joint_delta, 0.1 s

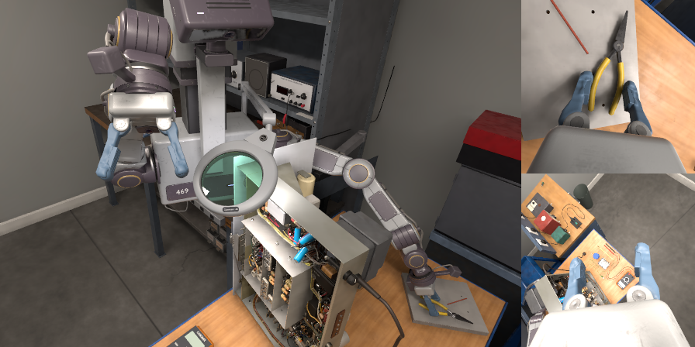R joints 155 -9 -7 33 -7 -79 20, 514 -182 630, 69 -14 -71, -20 -98 0, 72. L joints 92 46 30 50 23 -4 -24, 498 553 33, 42 36 -83, 65 -76 0, 43. Torso joints 786. Base. Camera 878 -183 841, -78 33 -53, 36 93 5

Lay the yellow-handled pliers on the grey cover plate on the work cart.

L497499501498498501501490 B500500500
